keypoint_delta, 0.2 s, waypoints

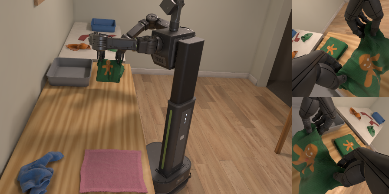R -140 739 1991, 0 98 -18, -39 16 91, 5, tips 15 34 103, 19 52 105, 3 50 105, -11 47 103, -24 46 92. L -267 739 1988, 0 98 -18, -33 -17 -93, 4, tips 14 -36 102, 17 -53 106, 3 -52 105, -10 -47 103, -23 -48 91. Base. Camera 964, 4 46 89, 100 -10 0

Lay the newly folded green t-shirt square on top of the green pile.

R500500499497500504501499496t501521490i498485494m500493497r500498499l500500500 L499500499502500504499499496t502480490i500516494m501506497r500500500l500500500 B543461495
